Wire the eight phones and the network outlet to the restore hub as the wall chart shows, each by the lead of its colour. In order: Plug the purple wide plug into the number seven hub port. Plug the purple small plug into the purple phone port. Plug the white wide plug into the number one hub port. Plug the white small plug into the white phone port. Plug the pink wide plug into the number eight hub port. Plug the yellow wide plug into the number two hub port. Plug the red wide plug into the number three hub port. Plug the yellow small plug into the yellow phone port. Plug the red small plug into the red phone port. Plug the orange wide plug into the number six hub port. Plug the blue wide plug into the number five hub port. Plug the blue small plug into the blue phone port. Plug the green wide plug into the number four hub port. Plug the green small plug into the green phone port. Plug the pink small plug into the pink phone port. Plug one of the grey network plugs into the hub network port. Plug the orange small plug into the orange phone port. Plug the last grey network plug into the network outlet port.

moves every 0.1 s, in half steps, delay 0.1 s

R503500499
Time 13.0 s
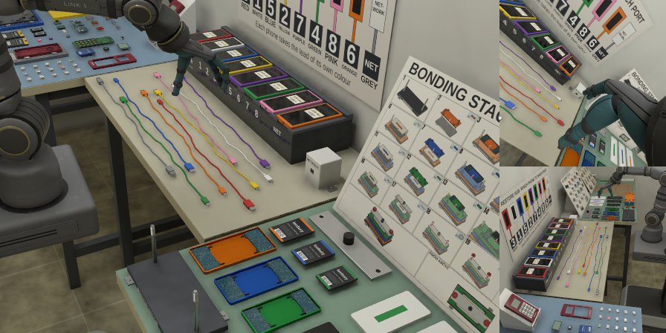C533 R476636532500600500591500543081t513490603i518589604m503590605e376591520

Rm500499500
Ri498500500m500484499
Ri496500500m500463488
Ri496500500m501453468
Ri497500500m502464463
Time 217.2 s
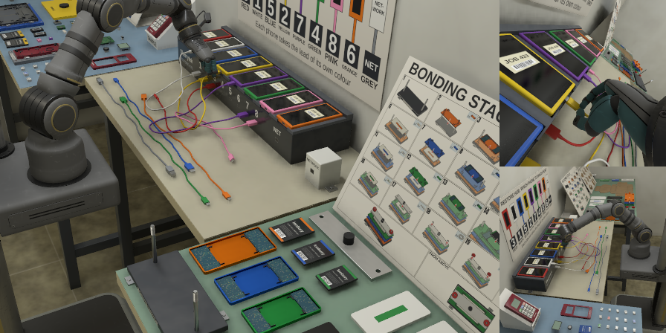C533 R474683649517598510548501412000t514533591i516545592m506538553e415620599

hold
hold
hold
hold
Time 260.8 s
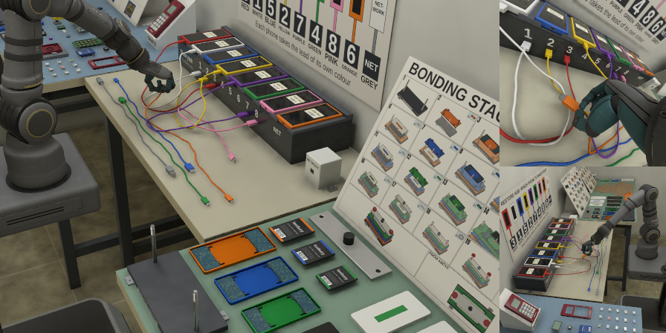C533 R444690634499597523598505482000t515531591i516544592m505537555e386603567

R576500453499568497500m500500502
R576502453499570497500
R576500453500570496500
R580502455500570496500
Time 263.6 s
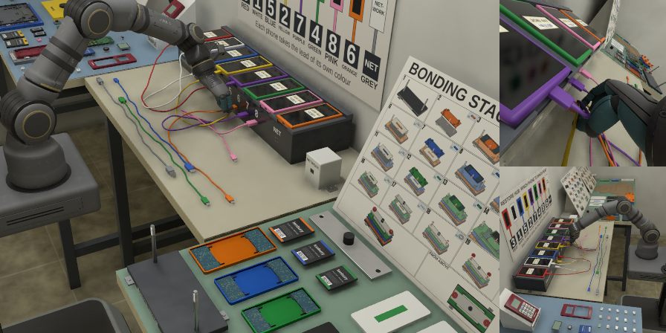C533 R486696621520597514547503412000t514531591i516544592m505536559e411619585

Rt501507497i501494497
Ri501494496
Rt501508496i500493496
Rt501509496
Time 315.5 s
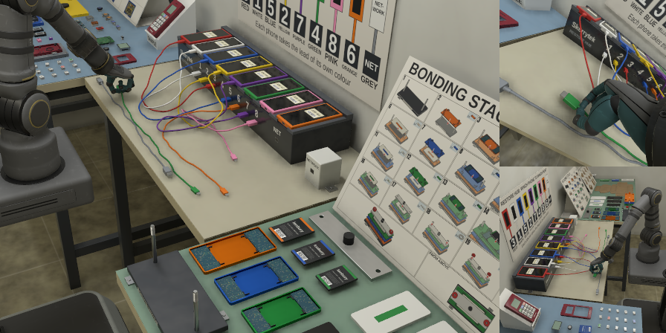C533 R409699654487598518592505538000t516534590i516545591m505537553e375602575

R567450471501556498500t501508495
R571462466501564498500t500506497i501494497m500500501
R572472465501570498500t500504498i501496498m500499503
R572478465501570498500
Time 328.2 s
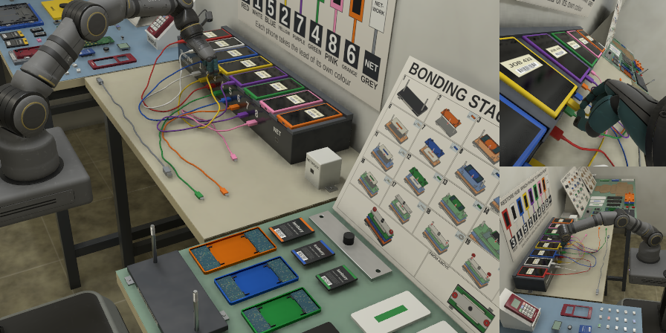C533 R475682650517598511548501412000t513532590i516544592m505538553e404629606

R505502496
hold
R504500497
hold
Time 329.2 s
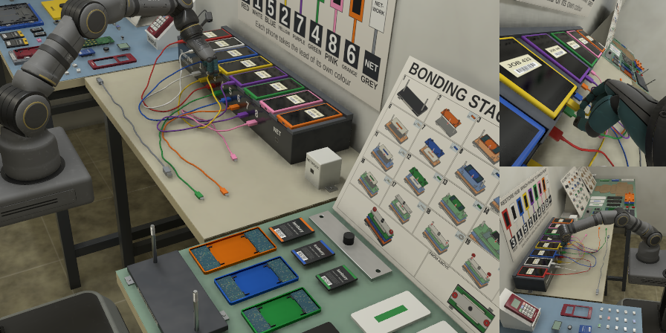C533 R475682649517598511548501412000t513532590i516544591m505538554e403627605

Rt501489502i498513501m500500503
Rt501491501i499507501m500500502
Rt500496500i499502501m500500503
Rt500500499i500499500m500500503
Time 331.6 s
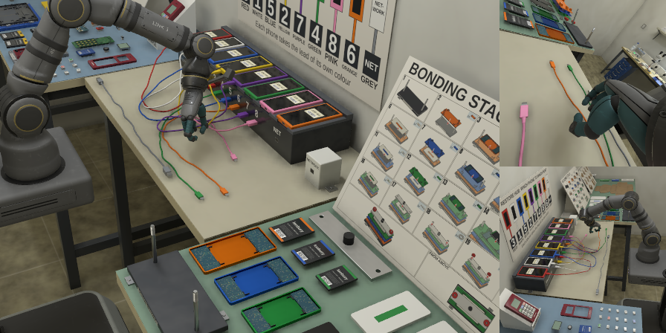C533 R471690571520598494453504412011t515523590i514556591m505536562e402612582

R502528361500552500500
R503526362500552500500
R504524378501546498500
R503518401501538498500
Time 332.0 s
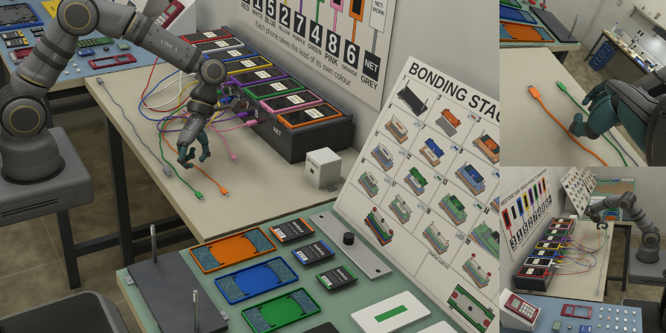C533 R472695547517598488428504431011t515523590i514556591m505536562e409615577

R499512436501524498500
R499506465500514500500
R501502487
hold
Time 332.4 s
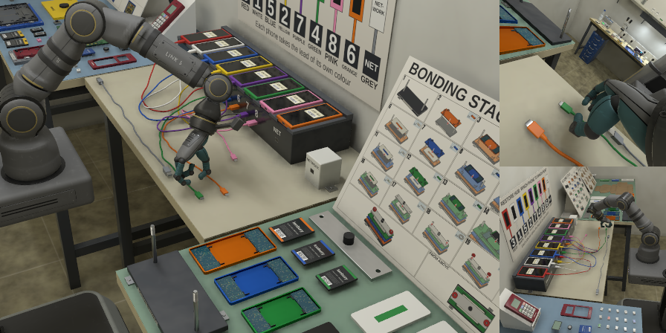C533 R472697536516598486419505442011t515523590i514556591m505536562e414618573

hold
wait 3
R499500502
hold
hold
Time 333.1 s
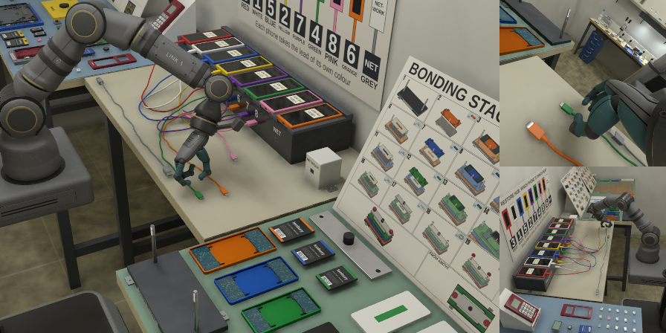C533 R472697536516598486419505442011t515523590i514556591m505536562e414618573

hold
R498520499500504500500i500499500
R499540497500506500500t500501499i500498499
R499546497t501508497i502492497m500500498
R501534498t500502500i500498500m500501500
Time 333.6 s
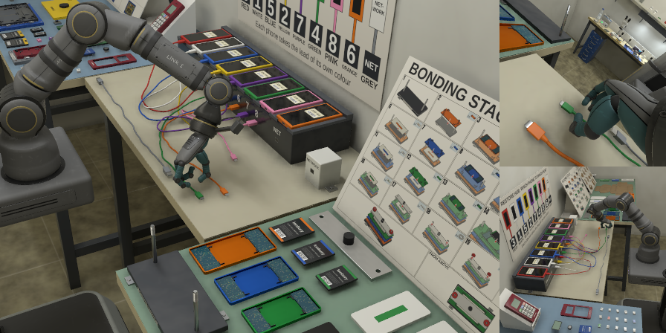C533 R472701536516598486417505444009t515524590i515555591m505536562e416620574

R500520500t500508498i501493498m500500499
R500510500t499497502i499503502m500500501
hold
R500502500t500496502
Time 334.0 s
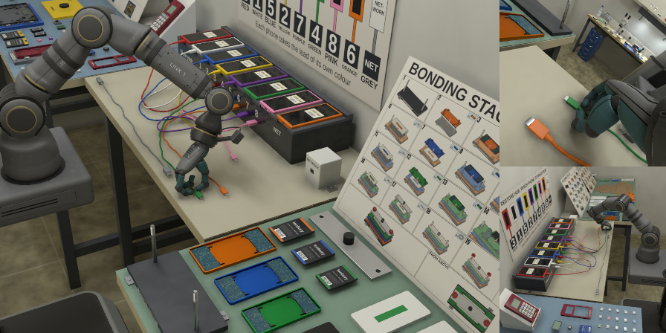C533 R472704536516598486417505444003t514528589i515550590m505537562e417621574

Ri499504502
Rt500498501i499504502
Ri499505502
Rt500502501i499500502
Rt500504501i500497502
R500502500i500497501
Rt500504500i500496501
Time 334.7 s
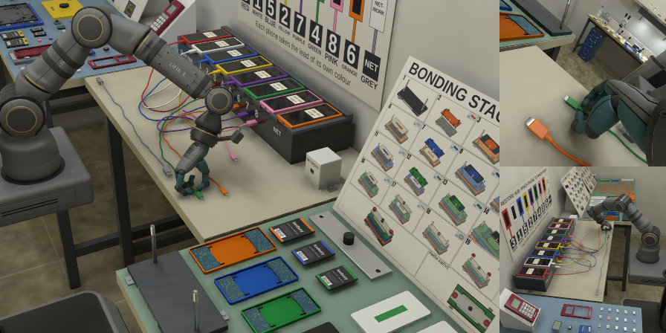C533 R472704536516598486417505444004t514528591i515551591m505537562e417621574

Rt500503500i500495501
Rt500503500
Rt500503500i501495500
Rt500504500i501495500
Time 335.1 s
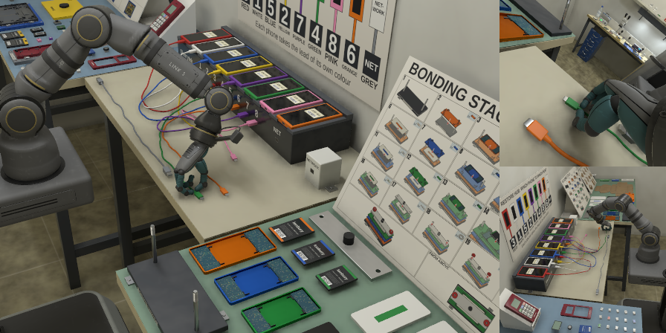C533 R471704536516598486417505444000t515532591i516546592m505537562e417621574

Rt501503498i501496498
Rt501504497i501495497m500500498
hold
Rt500504498
Rm500500499
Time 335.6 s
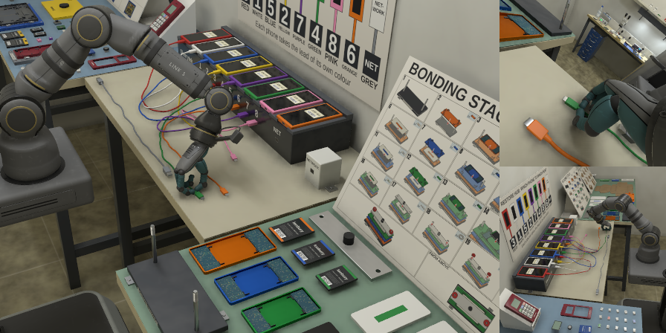C533 R471704536516598486417505444000t515532590i516545591m505537561e417621574

hold
R503502499
R503498499
R504492500
R504480505500498500500
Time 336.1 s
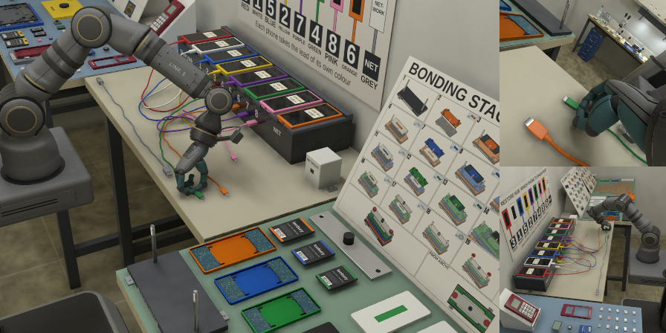C533 R471704536516598486417505444000t515532590i516545591m505537560e417621574

R506470510500494500500
R507464516500490500500t500505498i500495498m500500499
R509466517500490500500t500506497i500494497m500500498
R507476513500492500500t500505497i501495497m500500497
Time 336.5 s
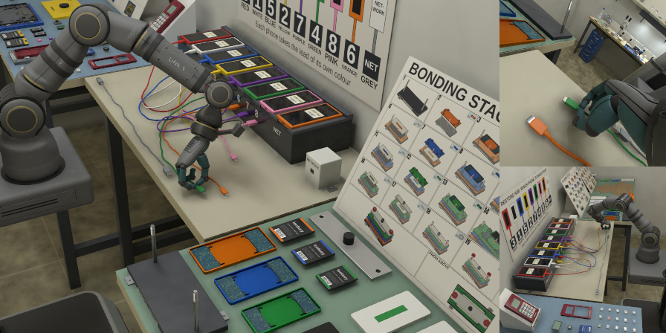C533 R472700537516598486419505442000t515532590i516545592m505537560e415619574

R505486507t500504498i501496498m500500498
hold
Rt500505498
Ri501495497
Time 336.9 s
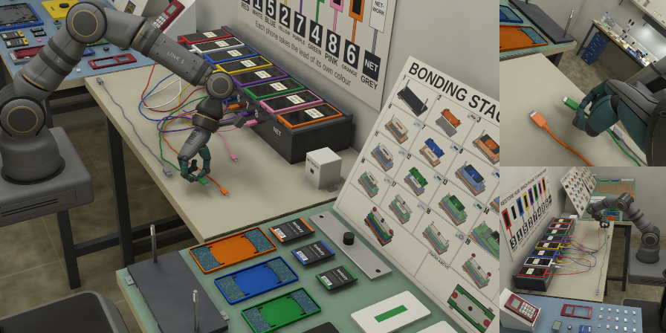C533 R473697539517598487421505439000t515532591i516545592m505537557e414618575

hold
hold
R510490524500482500500
R521480548500466500500
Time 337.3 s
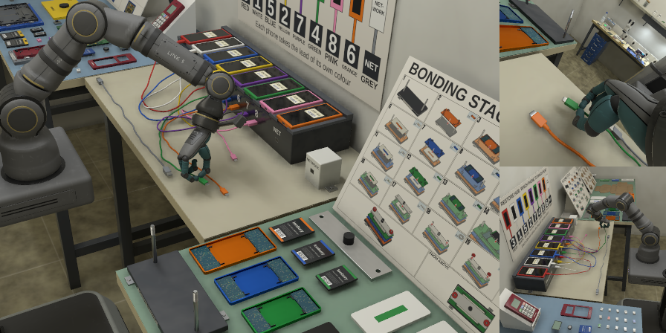C533 R473697539517598487421505439000t515532591i516545592m505537557e414618575

R533468573499448502500t500506497i500494497
R539462586497440501500t501507496i501493496m500500499
R539460595497434501500t501506497i501494497
R536462600498432499500t501504498i501496498
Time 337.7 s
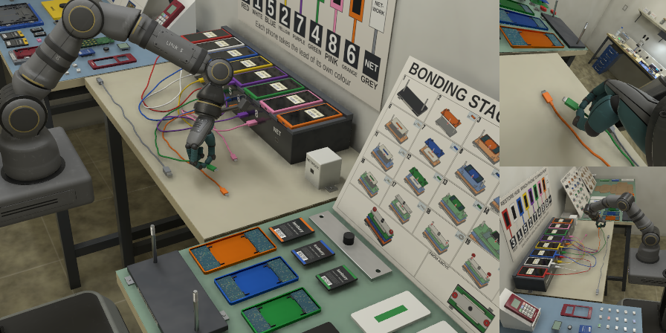C533 R478693549519598491438504421000t515532591i516545592m505537557e411616578

R529466603498432499500t500505497i500495497
R524470605498432499500t500506497
R519474606497432498500t500504498m500500501
R511478607497434498500
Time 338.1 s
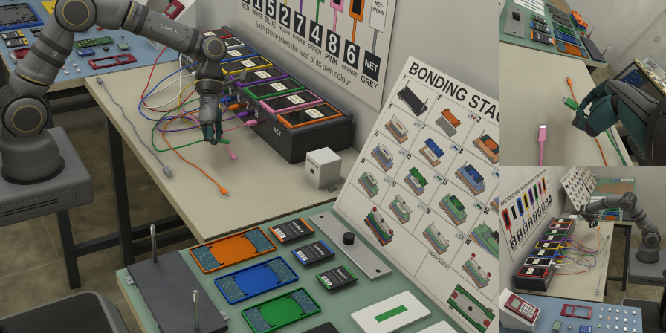C533 R484686569522598498479503402000t515532591i516545592m505537556e404613582

R508480610497434496500
R506482609497436496500
R506482609499436497500
R510484606499438497500
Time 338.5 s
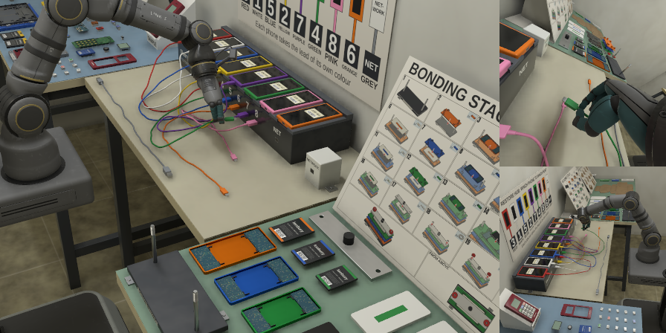C533 R485683588523597505518501402000t515532591i516545592m505537557e398610583

R517490597499450497500
R525498583499462497500
R531506563
R533510544500490500500e530522517
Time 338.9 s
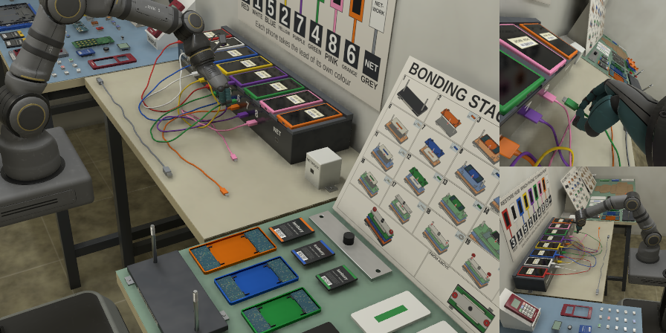C533 R487681603522597510543500410000t515532591i516545592m505537557e398611585

R525508525
R517506511i501496498m500500501
hold
hold
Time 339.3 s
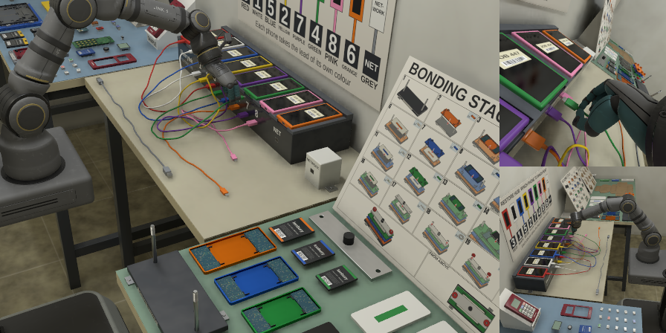C533 R491683609521597511547500412000t515532591i516545592m505537557e402614588

hold
hold
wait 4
R507498499
R512496502500502500500
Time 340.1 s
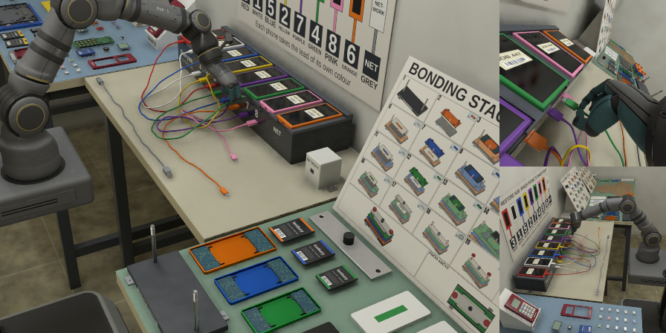C533 R492683609521597511547500412000t515532591i516545592m505537558e403614588

R516496504
R513498505
R510498506
R509500505
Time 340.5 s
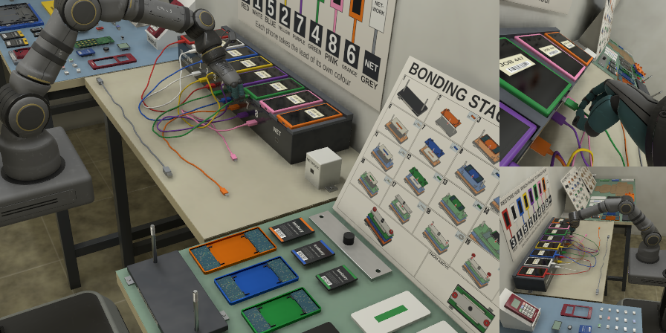C533 R494682610521597511546500411000t515532591i516545592m505537558e404616589

hold
hold
hold
R497498498
R490498494m500500501
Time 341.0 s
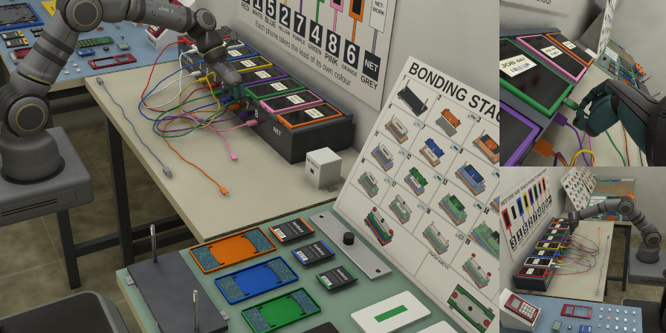C533 R495682610521597511546500411000t514532591i516545592m505537558e405617589

R489496496
R492496498
R499496502
R507498504t501505497i501495497m500500499
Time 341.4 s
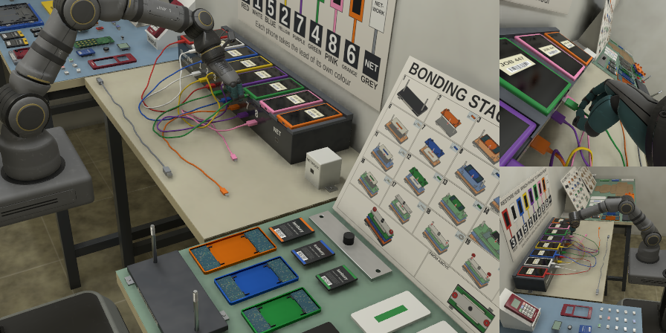C533 R493682610521597511546500411000t515532591i516545592m505537559e404615588

R510498503t501506497
R510500503i501494497m500500498
R508498502t501507496i501493496
Rt501508496m500501498
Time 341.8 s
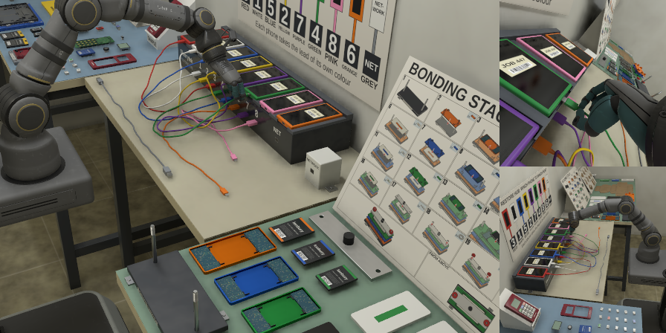C533 R494682611521597511546500411000t514532591i517545592m505537557e405616589

Ri500492495
R503500502t502509495
Rt502510495
Rt502510494
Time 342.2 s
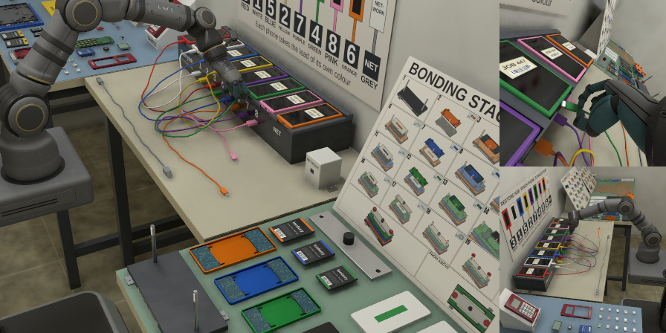C533 R495681611521597511547500411000t514532591i520543591m505538556e405616589

Rt503510494i497493496m500500499
Rm500500498
Ri498492495
Rt504507497i502493496
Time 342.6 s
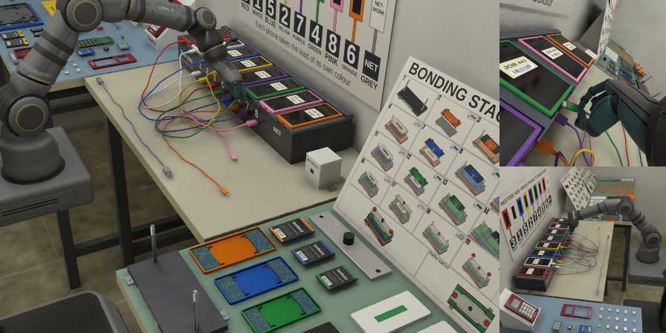C533 R495682611521597511546500411000t512533590i516544592m505538555e405617589

Rt504504498i501496497m500500501
hold
Rm500499503
hold
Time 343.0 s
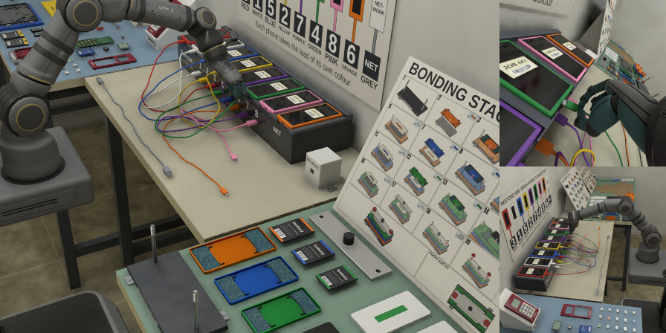C533 R495682611521597511546500411000t513533591i517544592m505538555e405616589

Rt503506497i501494497
Rt502507496i501493496
Rt502508496m500500499
Ri501492496
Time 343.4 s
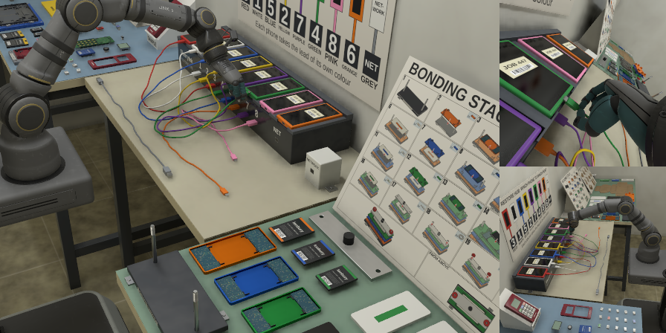C533 R495682611521597511546500411000t513532591i516544592m505537557e405616589

hold
Rt503510495i502491495m500501499
hold
Rt503511494i502490493m500501498
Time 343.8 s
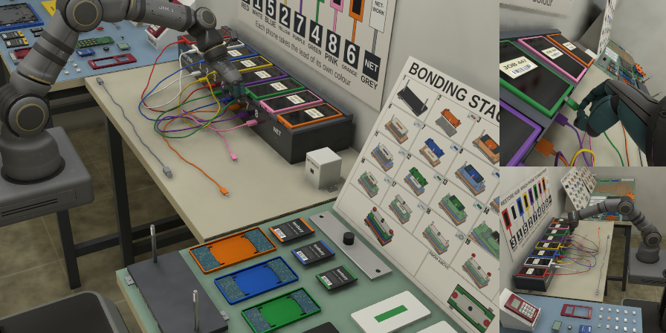C533 R495682611521597511546500411000t513532591i516544592m506537556e405616589

hold
hold
hold
hold
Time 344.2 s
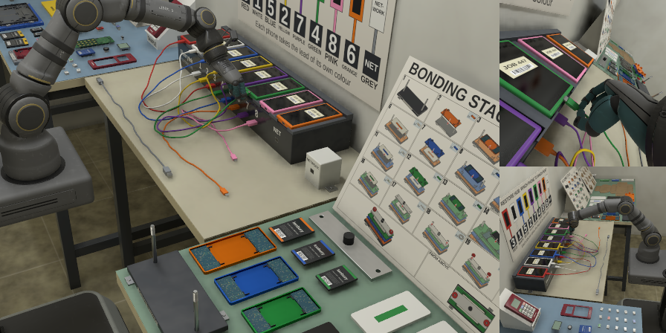C533 R495682611521597511546500411000t513532591i516544592m506538554e405616589

hold
R497500498
R493500496
R490502494
R492504493
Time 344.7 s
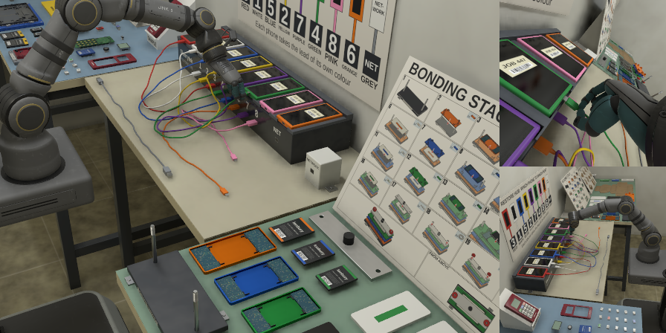C533 R494682611521597511546500411000t513532591i516544592m506538554e404616589

R496504495
R497504496
hold
hold
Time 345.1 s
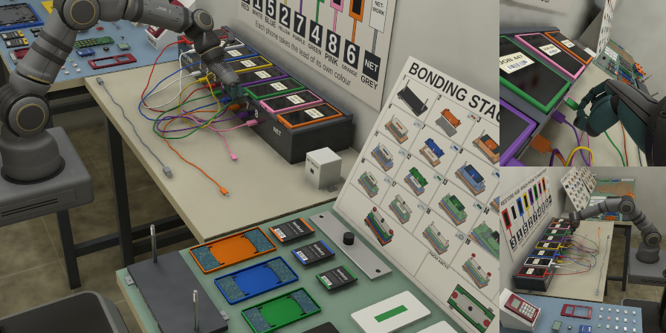C533 R493682610521597511547500411000t513532591i516544592m506538554e404615589

hold
hold
hold
hold
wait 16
